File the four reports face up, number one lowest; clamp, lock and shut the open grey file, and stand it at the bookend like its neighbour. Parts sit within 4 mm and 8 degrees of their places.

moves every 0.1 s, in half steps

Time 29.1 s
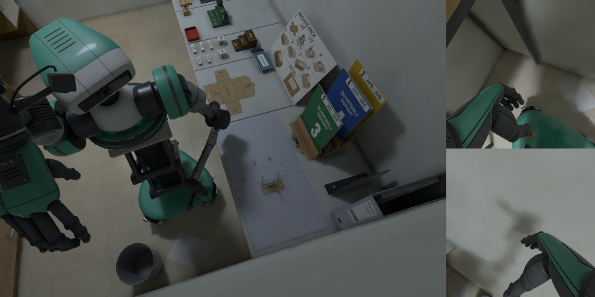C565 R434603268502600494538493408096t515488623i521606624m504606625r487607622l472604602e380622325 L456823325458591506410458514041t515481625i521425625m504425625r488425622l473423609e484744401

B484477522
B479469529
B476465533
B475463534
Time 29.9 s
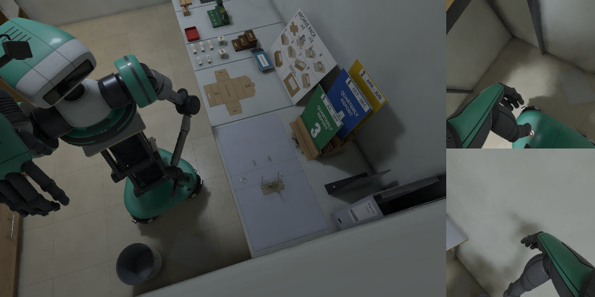C565 R419603282504600494553493415096t515488623i521606624m504606625r487607622l472604602e359622329 L433822341458591499409458498041t515481625i521425625m504425625r488425622l473423609e448744421

B496494507
B500500507
B500503515
B499503526
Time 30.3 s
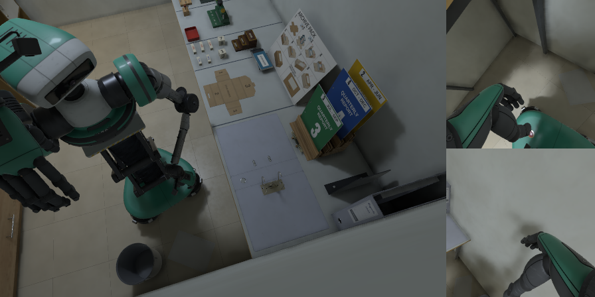C565 R425603284504600495556493417096t515488623i521606624m504606625r487607622l472604602e359622329 L435823344458591498409458495041t515481625i521425625m504425625r488425622l473423609e446744424

B498503537
B497503547
B496504556
B496505563
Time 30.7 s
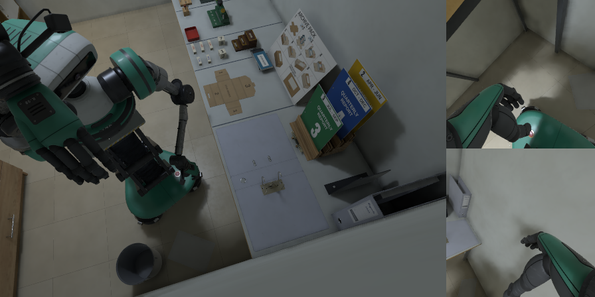C565 R438603296505600495567493426096t515488623i521606624m504606625r487607622l472604602e367622331 L440822357459591491411458482041t515481625i521425625m504425625r488425622l473423609e440744437

B497506569
B497507574
B496507578
B495507580
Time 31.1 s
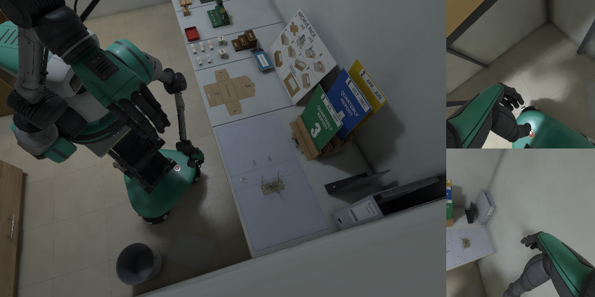C565 R458603319506600496582493443096t515488623i521606624m504606625r487607622l472604602e380622336 L446822378462591482417458462041t515481625i521425625m504425625r488425622l473423609e429744455

B496507581
B496507580
B496506577
B496506573
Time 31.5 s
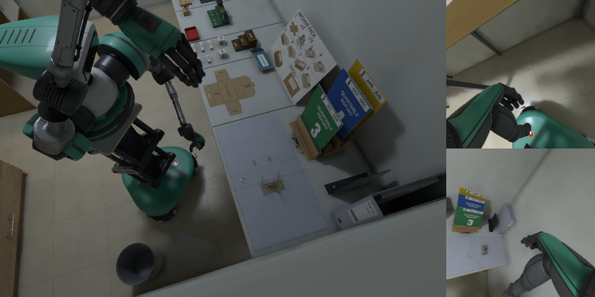C565 R472603346506600497593493464096t515488623i521606624m504606625r487607622l472604602e392622345 L447822401467591474428458444041t515481625i521425625m504425625r488425622l473423609e412744472

B497506568
B497505561
B497505553
B498504545
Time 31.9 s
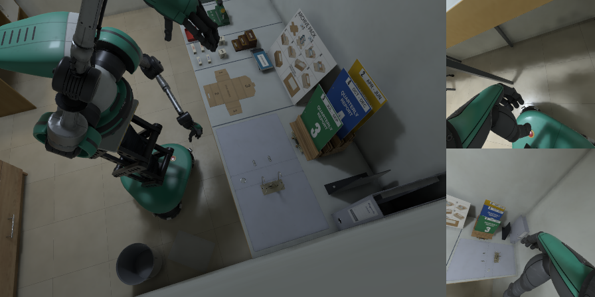C565 R478603368507600499598493481096t515488623i521606624m504606625r487607622l472604602e400622354 L444822418472591468439458433041t515481625i521425625m504425625r488425622l473423609e396744483

B498503535
B499502524
B499501513
hold
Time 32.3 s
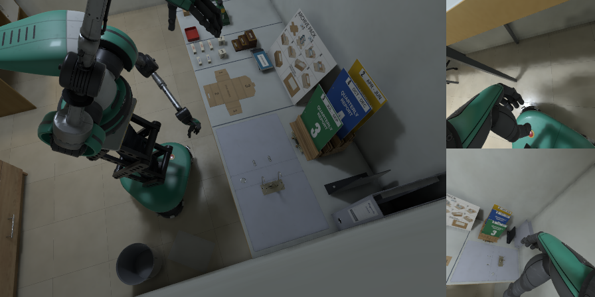C565 R479603377507600499599493487096t515488623i521606624m504606625r487607622l472604602e403622358 L442822424474591467444458429041t515481625i521425625m504425625r488425622l473423609e388744486

hold
hold
hold
hold
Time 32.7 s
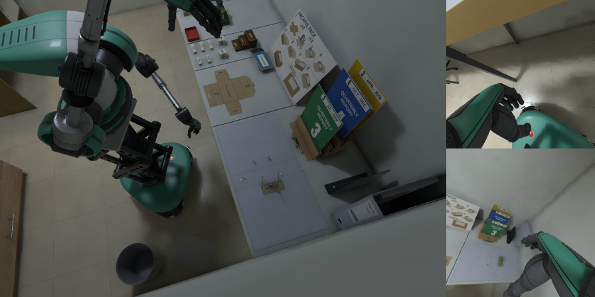C565 R479603376507600499599493487096t515488623i521606624m504606625r487607622l472604602e403622358 L442822424474591467444458429041t515481625i521425625m504425625r488425622l473423609e388744486

hold
R500504500e502502491 L500504500
R502512500e506508478 L498512500e488518492
R504524497e507518472 L498522498e482530489
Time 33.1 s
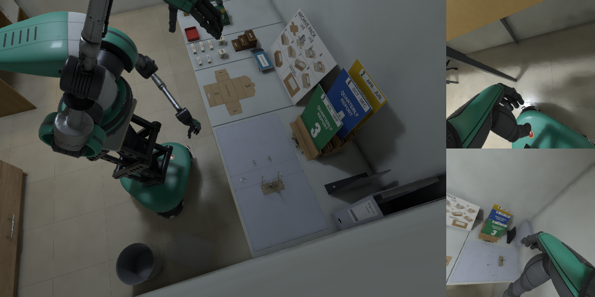C565 R479605376507600499599493487096t515488623i521606624m504606625r487607622l472604602e404623356 L441824424474591467444458429041t515481625i521425625m504425625r488425622l473423609e387746485

R504532497e509526474 L500530498e483540489
R502540498e509536476 L500538500e488546490
R500546500e512540471 L500544500e488552492
R502554500500500502500e515544462 L498550500500500502500e488554490
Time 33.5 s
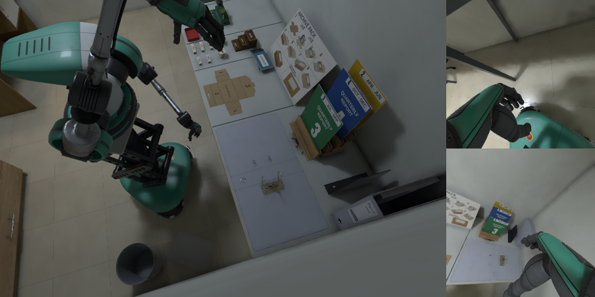C565 R480614376507600499599493487096t515488623i521606624m504606625r487607622l472604602e406630349 L441834424474591467444458429041t515481625i521425625m504425625r488425622l473423609e384756483

R502556498e515542454 L498554498e487552486
R500548498e514542469 L500548500e490548490
R500542498e511542485 L500542498e493546495
R500540502e510542490 L500540500e493546495
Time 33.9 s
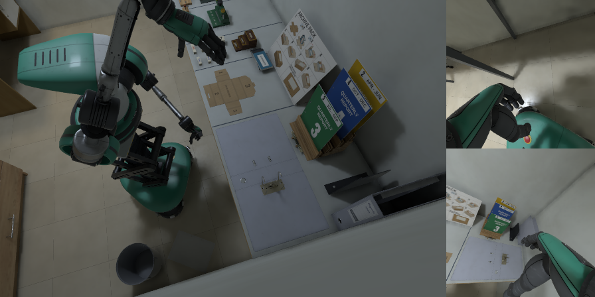C565 R481625376506600499599494487096t515488623i521606624m504606625r487607622l472604602e409639342 L441844424473591467444457429041t515481625i521425625m504425625r488425622l473423609e382766481

R500540502e511542492 L498540500e493544497
R500542500e511542492 L498542500e493544497
R502540498e511544496 L500540500e493546497
R502542498e513546493 L500542498e493546495
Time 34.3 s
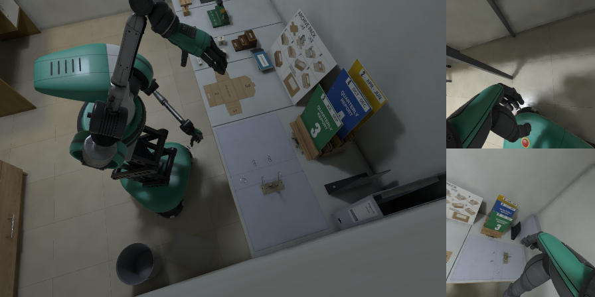C565 R481634376506600499599494487096t515488623i521606624m504606625r487607622l472604602e411648340 L441853424473591467444458429041t515481625i521425625m504425625r488425622l473423609e381776480

R500542500e511544494 L500540498e495546495
R500542500e510544498 L500540500e493546497
R500542500e512546500 L498542500e493548497
R500544500e514550497 L498544498e493548495
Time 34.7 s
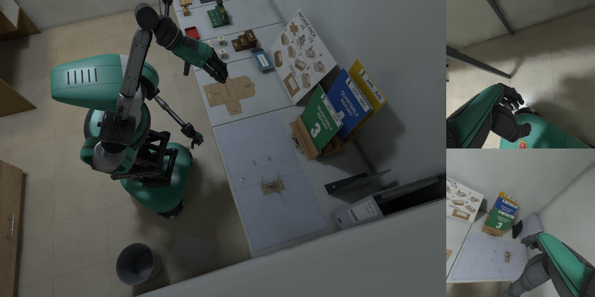C565 R481644376506600499599494487096t515488623i521606624m504606625r487607622l472604602e414658339 L440862424473591467444458429041t515481625i521425625m504425625r488425622l473423609e380786479

R500546500e513550495 L500544500e494548493
R500546500e514550497 L502544500e494548493
R500544500e516552499 L500544500e493548493
R500544500e523556501 L500542500e493548493
